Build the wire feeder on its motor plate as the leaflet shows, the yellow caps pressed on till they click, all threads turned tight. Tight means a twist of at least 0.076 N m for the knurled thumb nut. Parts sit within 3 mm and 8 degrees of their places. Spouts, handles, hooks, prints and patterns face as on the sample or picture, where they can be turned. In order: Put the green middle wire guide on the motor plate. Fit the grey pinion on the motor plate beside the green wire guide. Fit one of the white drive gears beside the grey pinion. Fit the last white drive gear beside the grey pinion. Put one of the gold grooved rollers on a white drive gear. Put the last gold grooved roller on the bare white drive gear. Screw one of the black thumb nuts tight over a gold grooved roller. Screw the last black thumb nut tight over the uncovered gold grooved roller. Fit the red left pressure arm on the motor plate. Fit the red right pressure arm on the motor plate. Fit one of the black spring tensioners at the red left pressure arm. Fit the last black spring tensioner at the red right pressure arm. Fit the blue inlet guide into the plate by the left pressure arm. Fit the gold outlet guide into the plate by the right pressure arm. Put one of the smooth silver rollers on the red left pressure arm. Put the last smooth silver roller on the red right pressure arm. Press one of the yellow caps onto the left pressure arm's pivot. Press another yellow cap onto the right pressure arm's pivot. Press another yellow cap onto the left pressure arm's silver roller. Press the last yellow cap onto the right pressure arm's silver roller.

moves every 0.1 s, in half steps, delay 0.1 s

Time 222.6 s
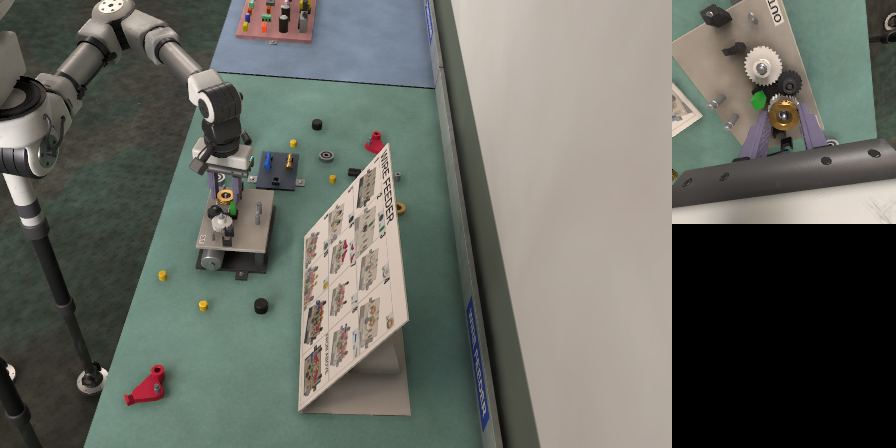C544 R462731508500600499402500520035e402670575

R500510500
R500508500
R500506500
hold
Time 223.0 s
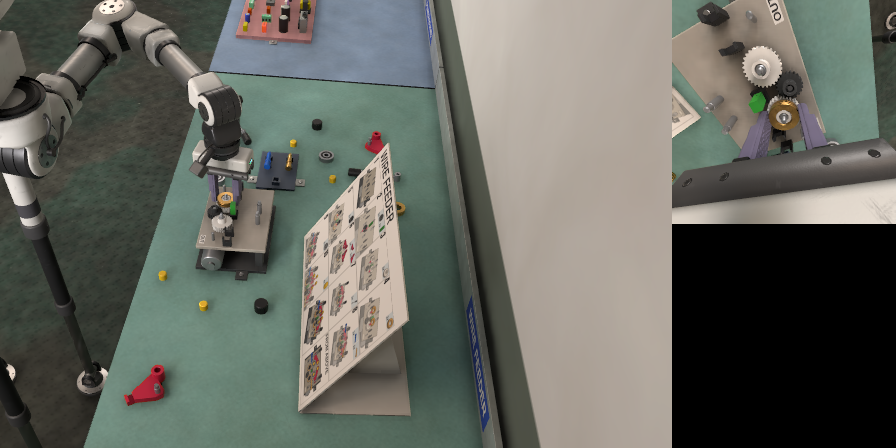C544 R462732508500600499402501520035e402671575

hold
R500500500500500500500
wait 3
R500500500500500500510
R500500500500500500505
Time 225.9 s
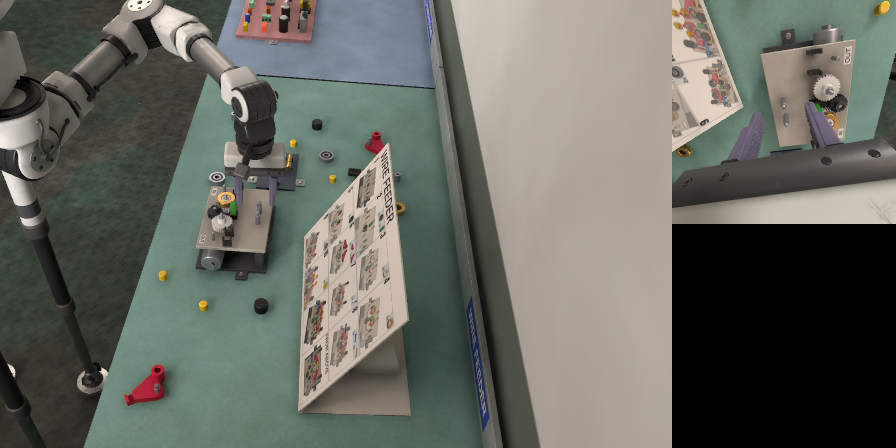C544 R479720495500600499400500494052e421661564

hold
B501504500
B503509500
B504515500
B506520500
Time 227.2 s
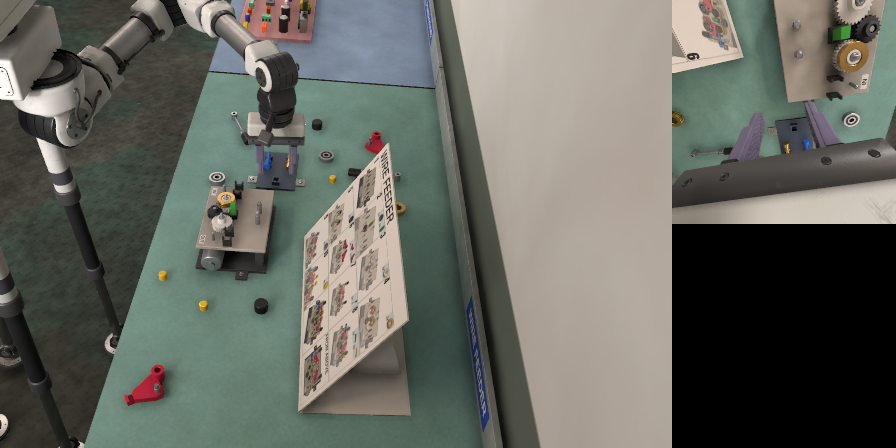C544 R488720522500600499400500494052e430661591

B513544499
B513543500
B513542500
B512540500
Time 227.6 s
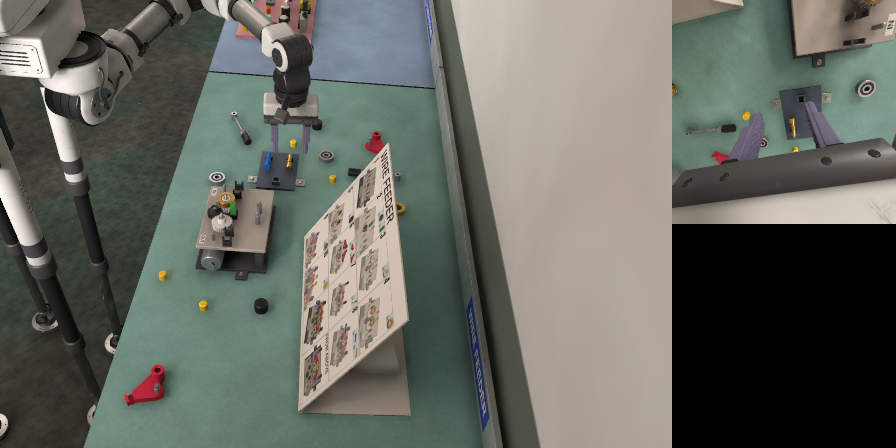C544 R496720542500600499400500494052e438661613

B511538499
B510535499
B510532500
R500500500 B509528500
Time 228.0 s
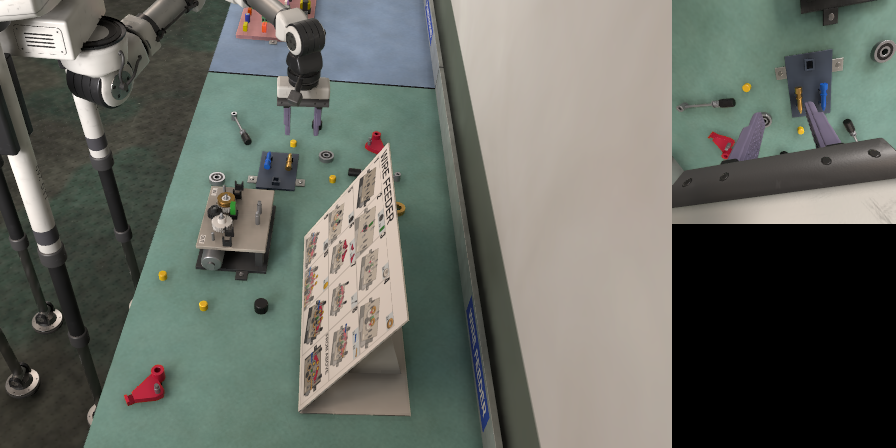C544 R500720556500600499400500495052e442661625

B507523500
B505518500
B504514500
B503509500
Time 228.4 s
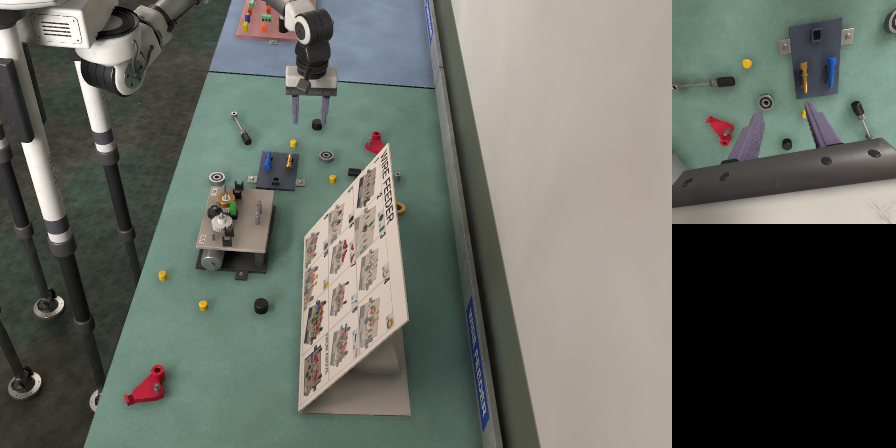C544 R504720566500600499400500495052e446661635

hold
hold
R501500498
R509502493
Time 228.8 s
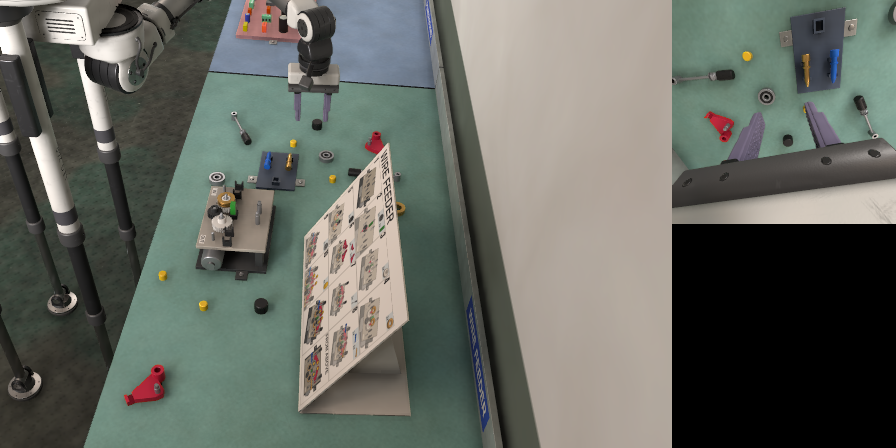C544 R505720568500600499400500495052e447661637

R517506487500498500500
R534512472500490500500
R549518459500482500500
R564522447500474500500
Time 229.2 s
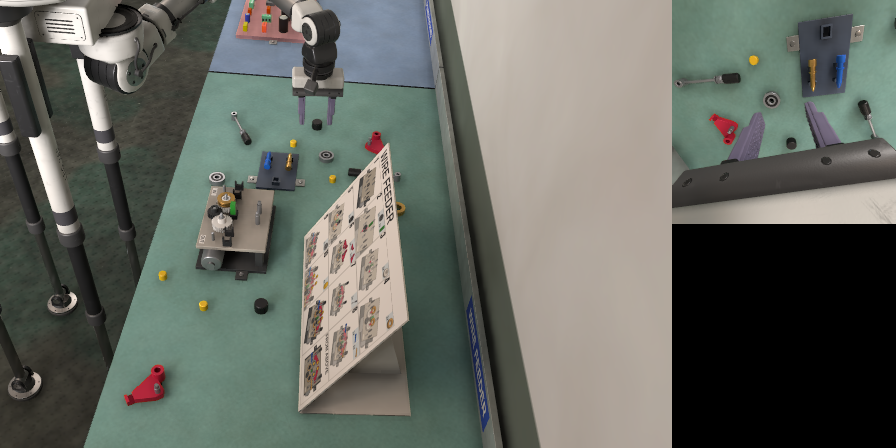C544 R510721564500600499401499490052e454662632

R575524440500468500500
R581526434500464500500
R583528433500464500500
R583528433501464498500
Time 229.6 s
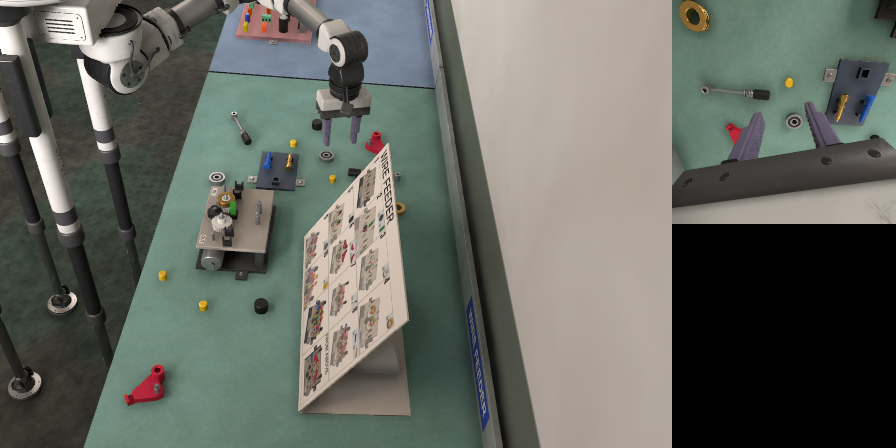C544 R524726553499600499405499470052e466663622

R581528434501464498500
R581526432499466498500
R579526434499466498500
R571524443499470498500
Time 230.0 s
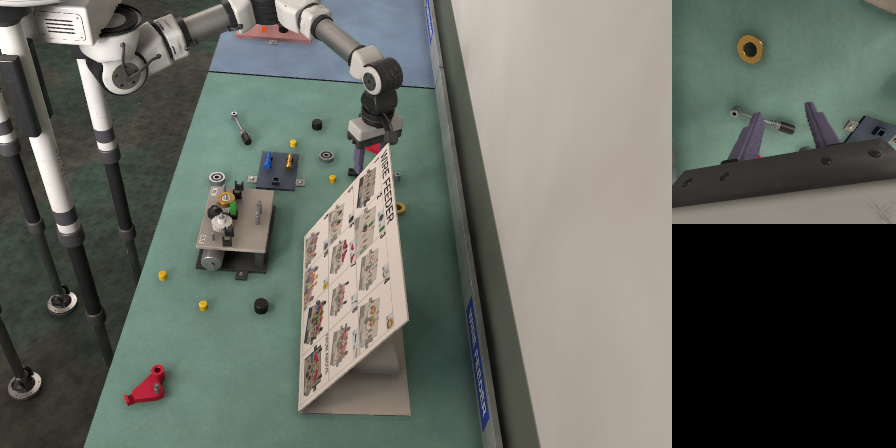C544 R543733537499600499417499444052e482669599

R557518453499478498500
R541514468500486500500
R526508480
R512504492499498498500
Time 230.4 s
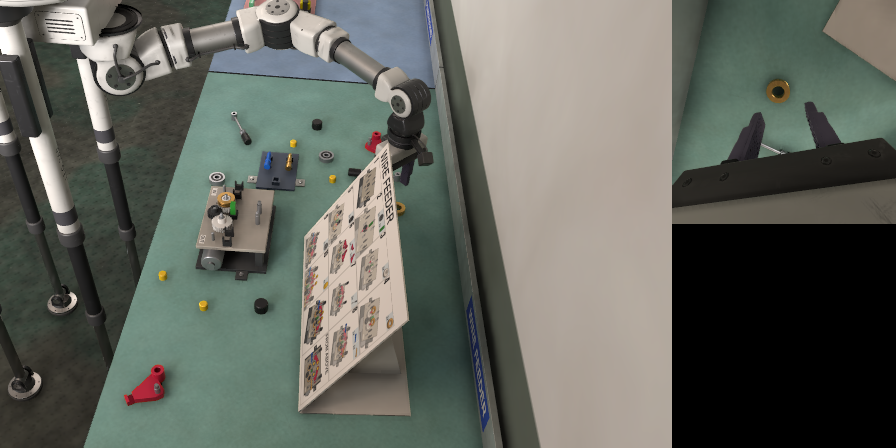C544 R554736529499600500426499433052e486672588

hold
R500500500
hold
R500502500
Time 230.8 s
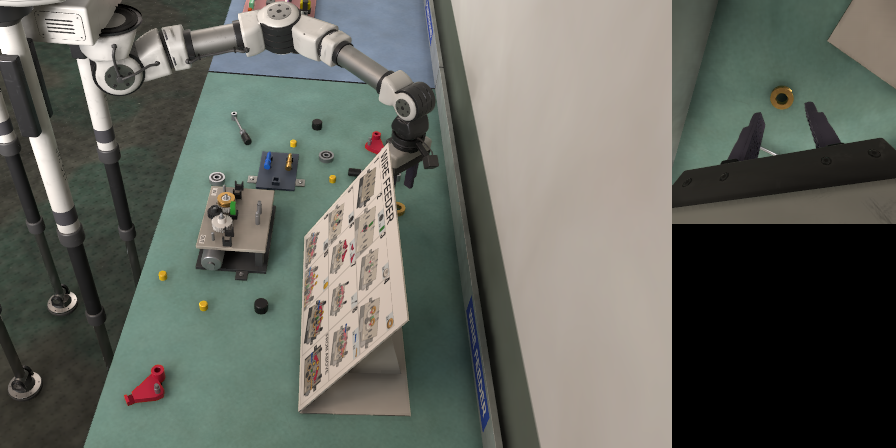C544 R555737528500600499427499432052e487673586

R502512499
R502524499
R504538499
R504544501
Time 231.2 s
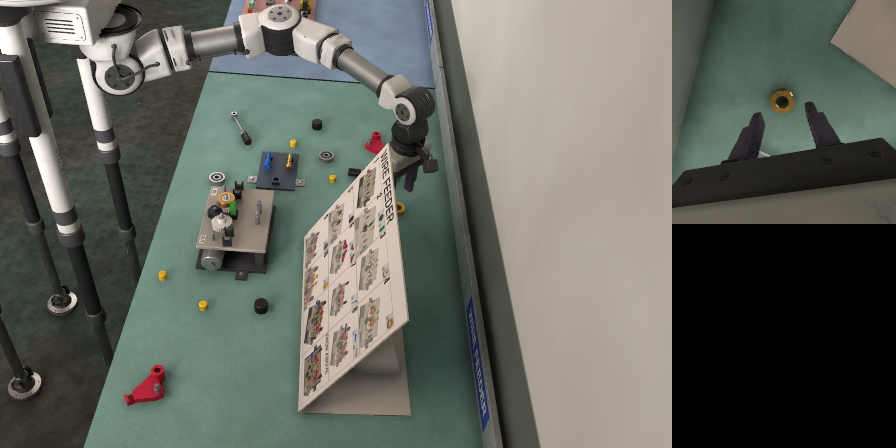C544 R555740527500600499427499432052e487674586

R502544501
R500538500
R500528500
R500518500
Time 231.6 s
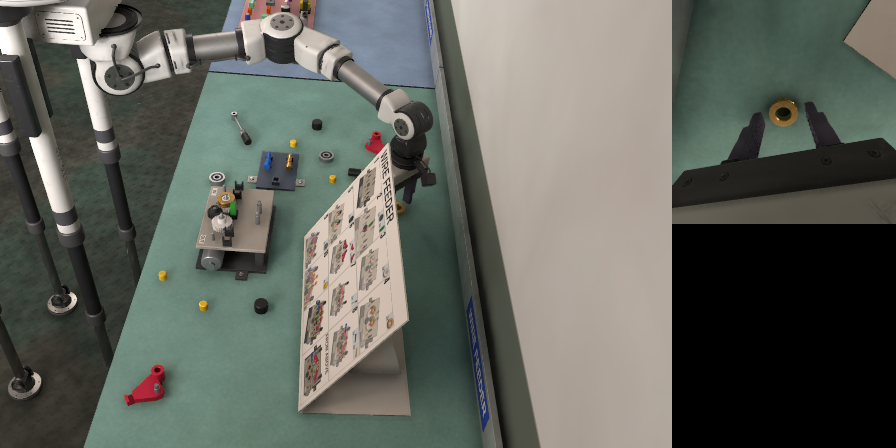C544 R556749528500600499427499432052e488679586

hold
R500502500
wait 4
R502500501
hold
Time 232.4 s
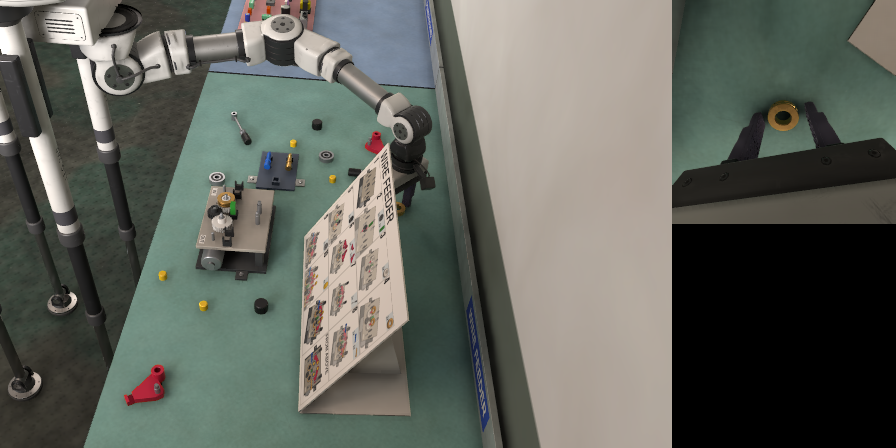C544 R556750528500600499427499432052e488680586

hold
hold
R500500500500500500479
hold
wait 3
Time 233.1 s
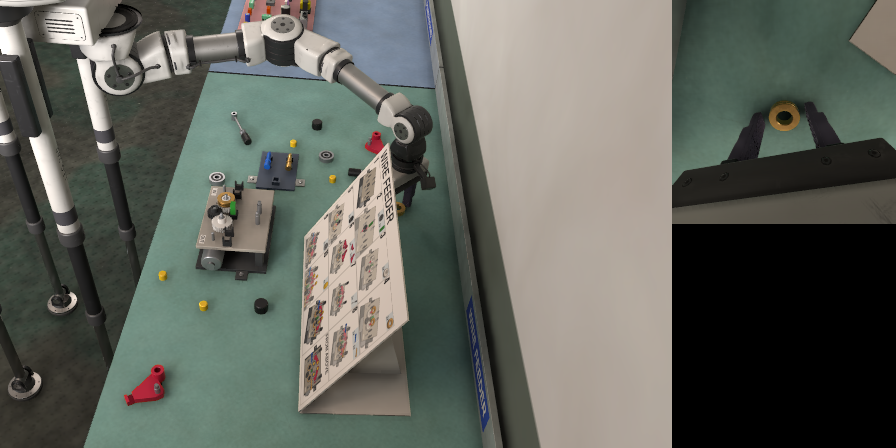C544 R556751528500600499426499432041e488680585

hold
hold
hold
R500500500500500500493
hold
R500500500500500500504
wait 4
R498488501
R496474501
R488454510500502500500
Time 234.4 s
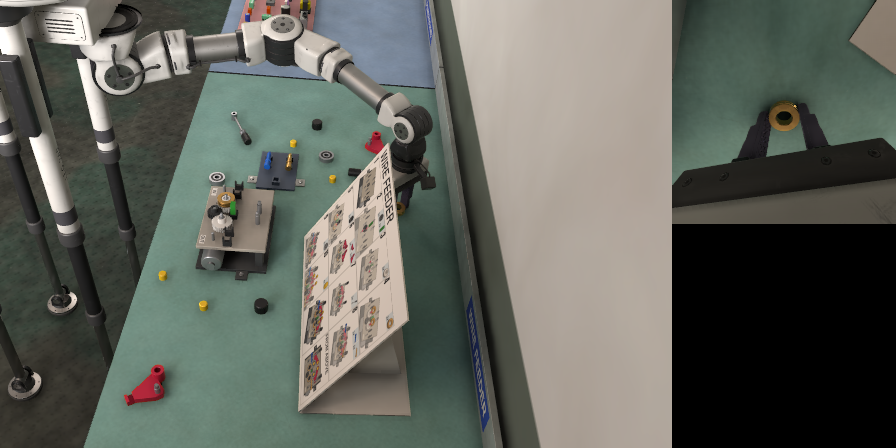C544 R556750528500600499426499432036e488680586

R474440520500504500500
R453438534500508500500
R434446547501512502500
R420460557501516502500
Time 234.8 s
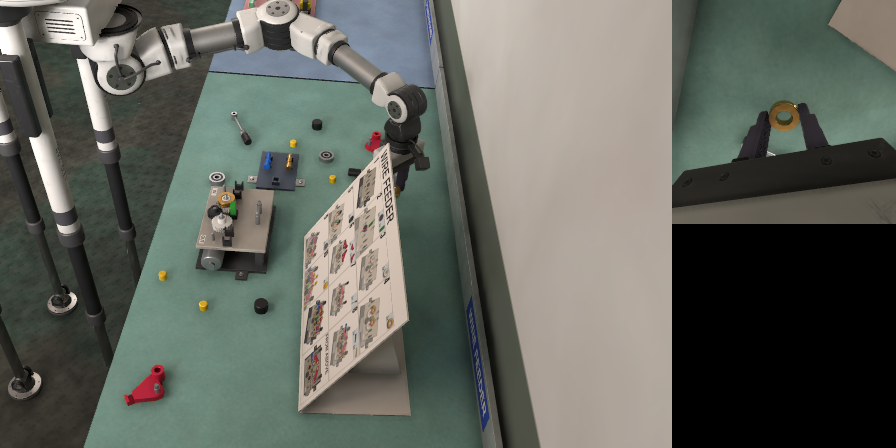C544 R551739532500600499424500435036e485672593

R413468560501516502500
R407472555501516502500
R402472544501516502500
R396474529501516502500
